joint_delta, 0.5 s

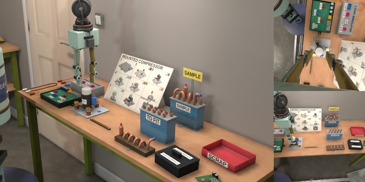R joints -6 38 141 1 1 51, 520 49 870, 1 0 -100, 72 69 0, 63. Torso joints 165. Base. Camera 815 -1655 1458, -3 93 -35, 100 3 0

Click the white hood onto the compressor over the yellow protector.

R500452493497560502500 B500500500
